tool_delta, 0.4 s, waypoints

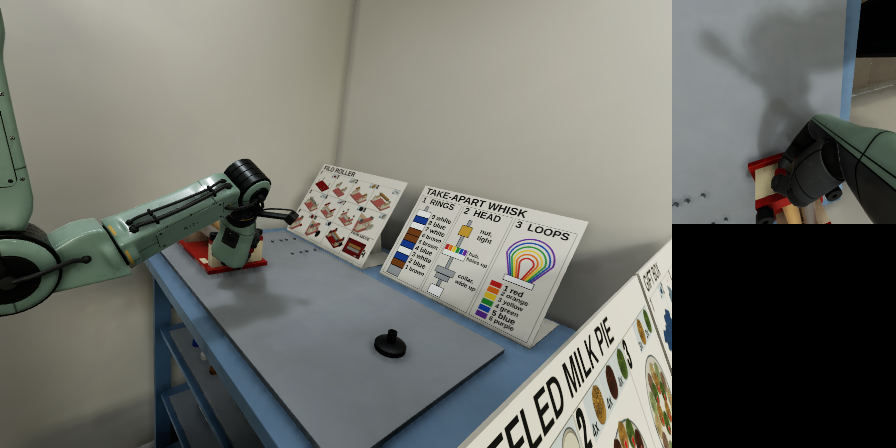R -180 295 788, 1 35 94, -38 87 -32, 2, tips 21 42 148, 21 72 149, 9 54 75, -14 51 68. Base. Camera 370, 3 25 97, 99 -13 0

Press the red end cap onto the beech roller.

R495501509500500500498t505535485i507467484m500499501r500500500 B500500500
